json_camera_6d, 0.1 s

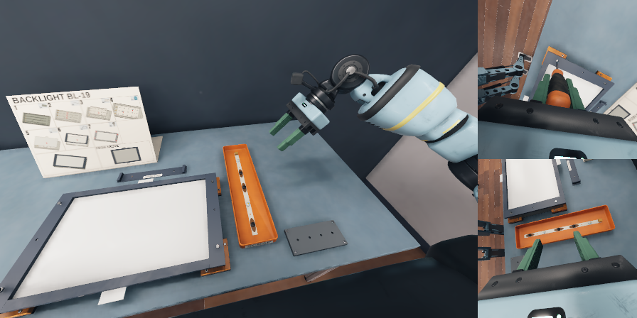R 112 -59 456, -64 62 46, -18 -70 69, 62. L -511 179 240, 0 70 71, -39 -66 64, 29. Base. Head -10 45. Camera 494, 0 -71 -70
{"right": {"position": [0.112, -0.059, 0.456], "rotation": [-0.750, -0.360, -0.554, -0.177, -0.699, 0.693], "gripper": 0.062}, "left": {"position": [-0.511, 0.179, 0.240], "rotation": [-0.920, 0.281, -0.275, -0.393, -0.656, 0.644], "gripper": 0.029}, "base": [0.000, 0.000, 0.000], "head": [-0.178, 0.780]}

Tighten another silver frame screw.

{"right": {"position": [0.112, -0.058, 0.457], "rotation": [-0.750, -0.360, -0.554, -0.179, -0.696, 0.695], "gripper": 0.062}, "left": {"position": [-0.511, 0.181, 0.241], "rotation": [-0.996, -0.067, 0.065, 0.093, -0.710, 0.698], "gripper": 0.000}, "base": [0.000, 0.000, 0.000], "head": [-0.178, 0.780]}
